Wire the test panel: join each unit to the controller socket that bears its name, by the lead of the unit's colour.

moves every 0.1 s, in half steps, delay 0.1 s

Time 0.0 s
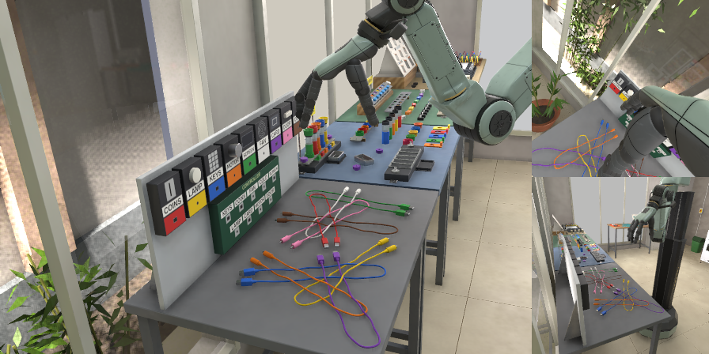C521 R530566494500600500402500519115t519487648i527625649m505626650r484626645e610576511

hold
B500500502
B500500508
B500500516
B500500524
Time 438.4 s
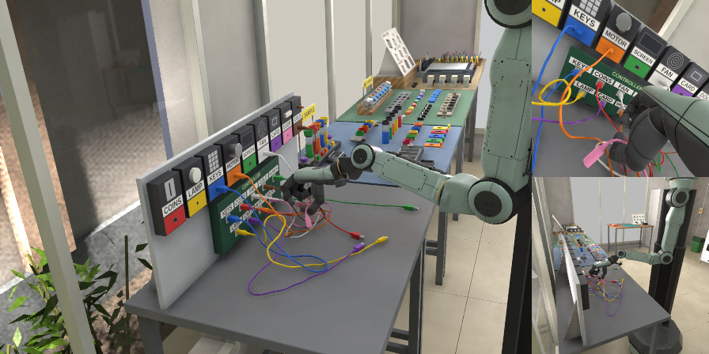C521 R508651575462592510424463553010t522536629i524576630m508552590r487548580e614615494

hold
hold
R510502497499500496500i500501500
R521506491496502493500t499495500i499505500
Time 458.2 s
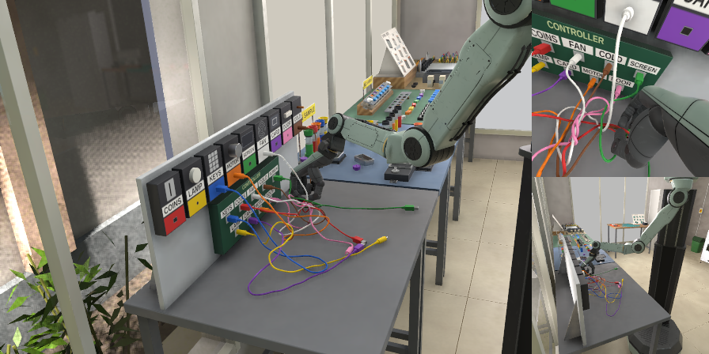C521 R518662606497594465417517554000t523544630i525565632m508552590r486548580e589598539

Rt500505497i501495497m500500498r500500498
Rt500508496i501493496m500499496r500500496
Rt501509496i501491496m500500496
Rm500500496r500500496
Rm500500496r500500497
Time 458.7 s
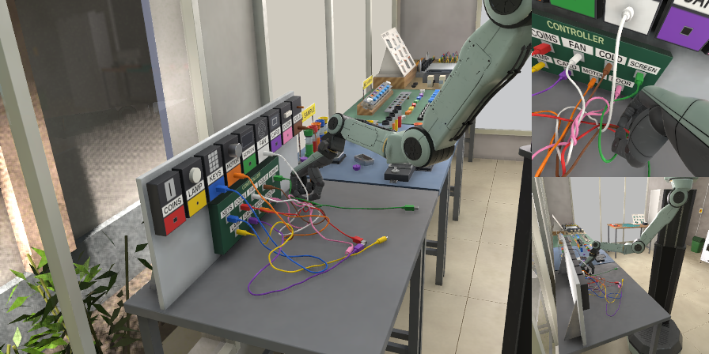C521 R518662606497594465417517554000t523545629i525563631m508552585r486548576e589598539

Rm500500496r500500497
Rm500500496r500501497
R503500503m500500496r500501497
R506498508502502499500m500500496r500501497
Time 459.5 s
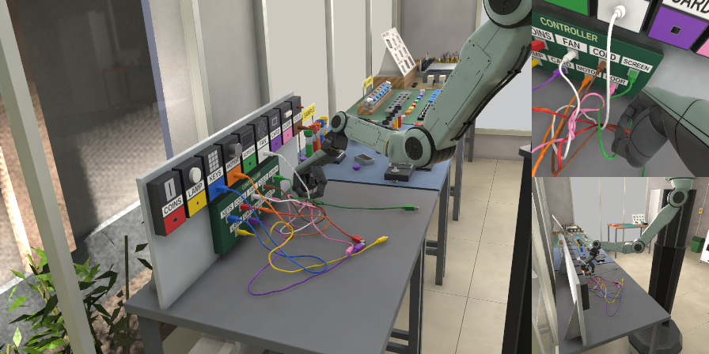C521 R521661610496595468418515555000t523545629i525563631m509553577r486550569e591598540

R527492532507502502500t501509496
R525492531508502501500
R520494525
R514498517503500500500
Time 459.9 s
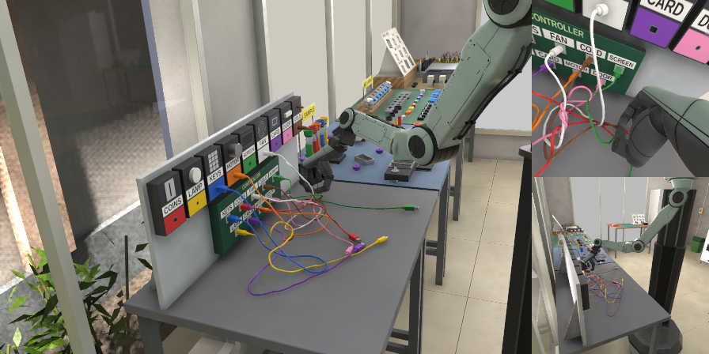C521 R527660618494596474419511557000t523546629i525563631m509554576r486552568e593598541

R509498511503500500500
hold
hold
hold
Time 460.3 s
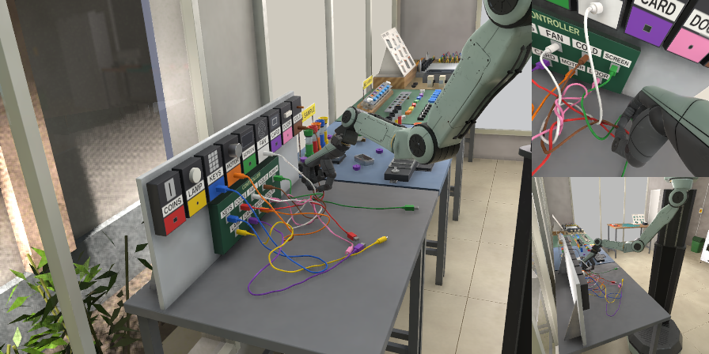C521 R528660620494597475419510558000t523546629i525563631m509554576r486552568e594598542

R504500499500502500500
R511500501503504500500
R521500501503506500500
R528498500503508500500
R534498500504508499500
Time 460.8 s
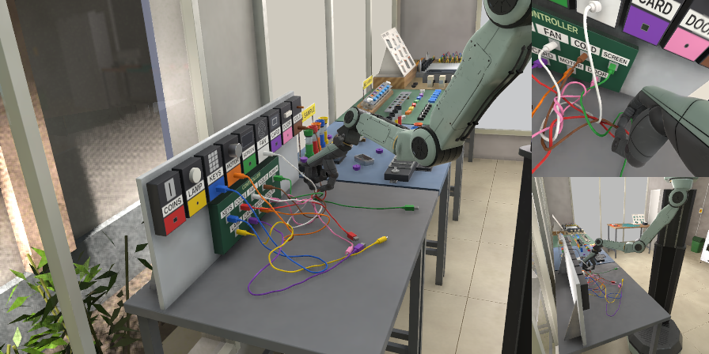C521 R531660620493597476421509561000t523546629i525563631m509554576r486552568e596600539

R535498502504508499500
R535500502506510501500
R536500506506510501500
R538500508504510499500
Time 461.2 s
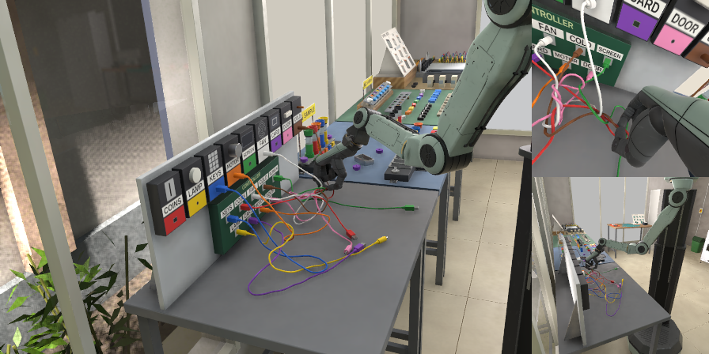C521 R538659619491598481425506566000t523546629i525563631m509554576r486552568e600604533

R539500510504508499500
R534500511504506499500
R526500510502506499500
hold
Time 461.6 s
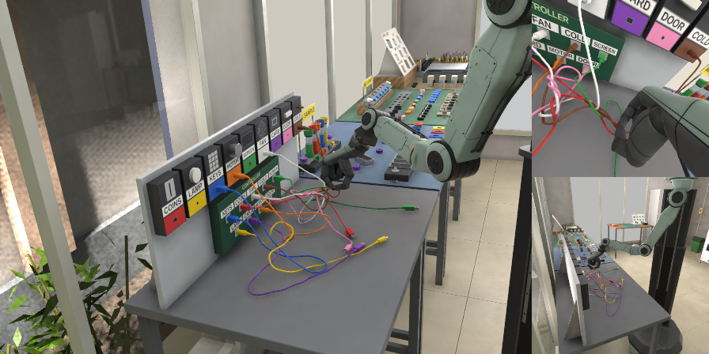C521 R543659619491598484429505570000t523546629i525563631m509554576r486552568e602606530

R517502514
hold
hold
hold
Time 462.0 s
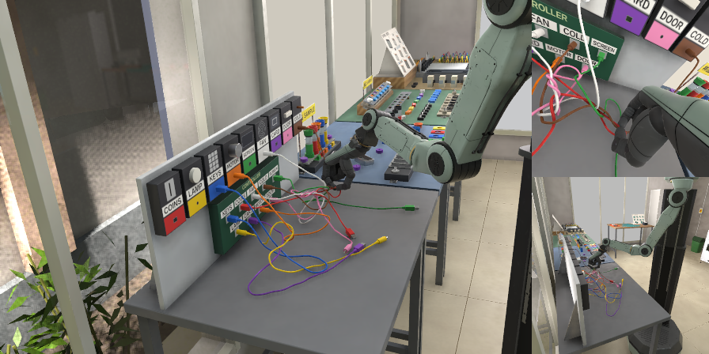C521 R543659619492598484430505571000t523546629i525563631m509554576r486552568e603606530

R512502511501500502500
R508502509
R501504504500498503500
R493506498501498504500
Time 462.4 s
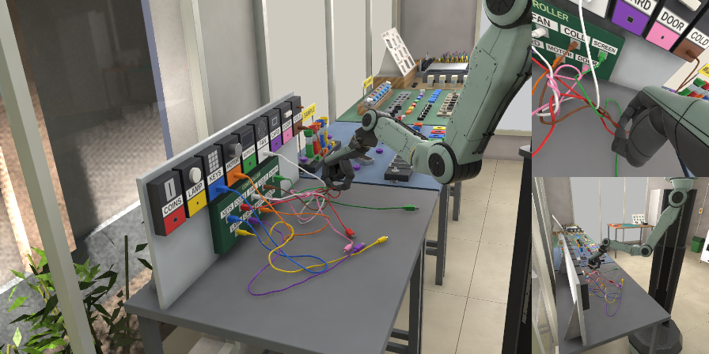C521 R542659619491599485429504571000t523546629i525563631m509554576r486552568e602606529

R486508493502498506500
R481508490502496506500
R474510488503494503500
R471512487503494503500
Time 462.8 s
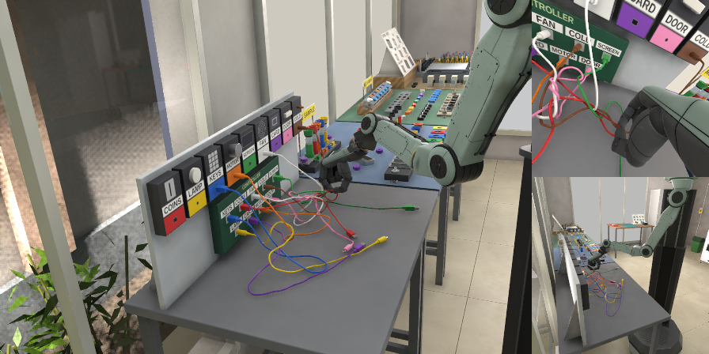C521 R540661617489599487428501569000t523546629i525563631m509554576r486552568e603607527

R473514489501494502500
R476514494500494500500
R483510498498494501500
R492508499
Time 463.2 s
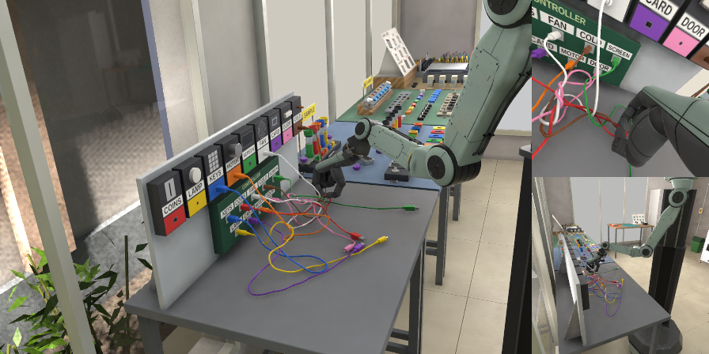C521 R533664615489599487424500565000t523546629i525563631m509554576r486552568e600606528

hold
hold
hold
Rt500505497i501495497m500500501r500499500
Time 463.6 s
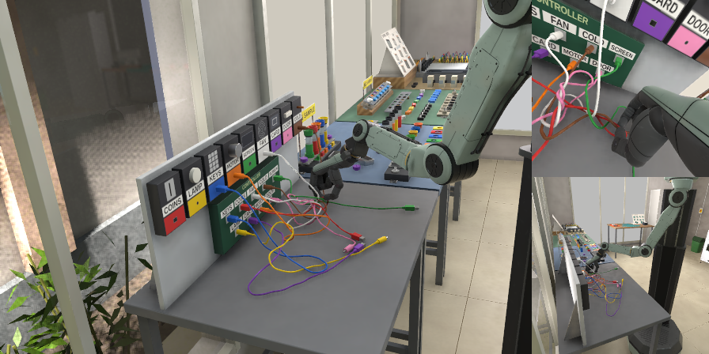C521 R532665615489598487424500565000t523546629i525563631m509554576r486552568e600606528

R501500502t499494500i499508500m500499506r500498505
Rt499481502i497523501m499499510r500499507
R500498500t499479502i497526501m499499510r500498510
Rt500483502m500500507r500498507
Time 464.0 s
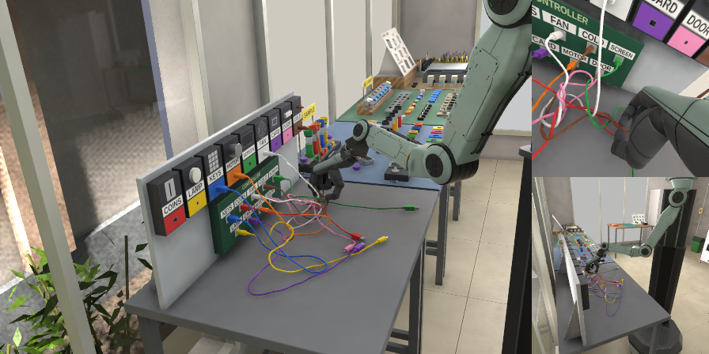C521 R532665615489598487424500565005t522539630i524573631m508553582r486550572e600606528

Rt500492499i499507500m500500504
Rt500497499
Rr500500501
hold
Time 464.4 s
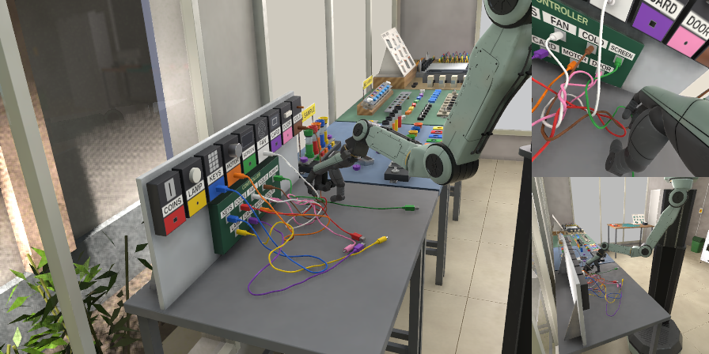C521 R532664615489598487424500565030t522522630i521591632m508552590r486548579e600606528

R500496500
R500494500
R500494500
R502496499
R502496499
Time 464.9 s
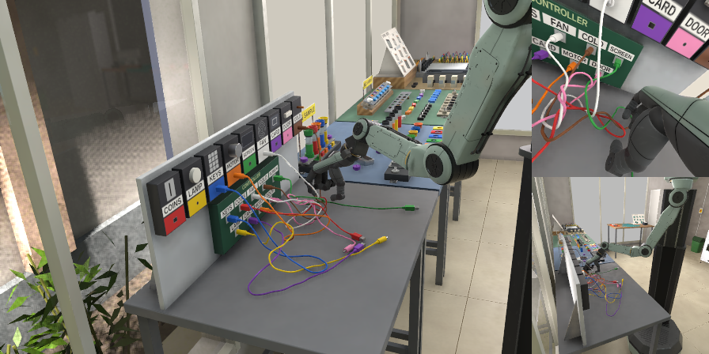C521 R532663615489598487424500565030t522522630i521591632m508552590r486548580e600606528

R500494500
R500490500
R503484503500502500500
R504476505500504500500
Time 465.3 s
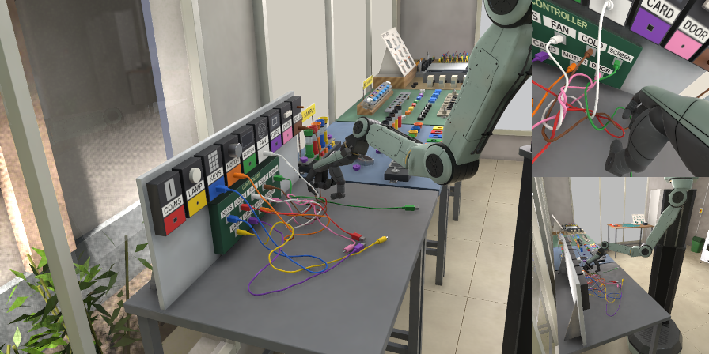C521 R533662615489598487424500565030t522522630i521591632m508552590r486548580e600606528

R505470506500504500500
R505466506500504500500
R505470506500504500500
R504480505500504500500
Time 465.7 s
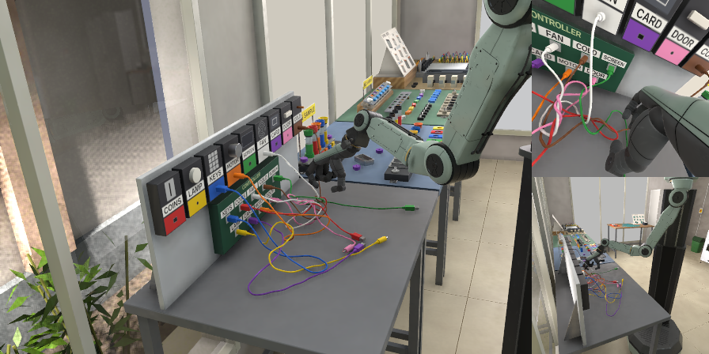C521 R534655616488598487426500568030t522522630i521591632m508552590r486548580e600606528

R501490502
R500496500
hold
hold
